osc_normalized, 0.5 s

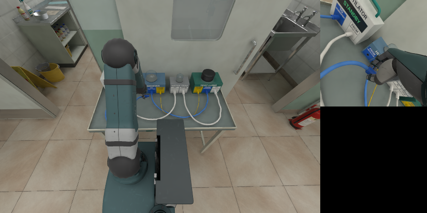R 68 -524 154, -12 -1 -99, 15 -99 -1, 15, tips 14 30 124, 24 60 125, 7 60 125. Base. Head -90 54. Camera -57 100 885, 0 -58 -81, -100 0 0

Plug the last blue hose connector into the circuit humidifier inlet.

[0.000, 0.000, 0.000, 0.000, 0.000, 0.000, 0.98, 0.000, 0.000, 0.000, 0.000, 0.000, 0.000, 0.000, 0.000, 0.000, 0.063, 0.000, -0.001, 0.000, 0.000]
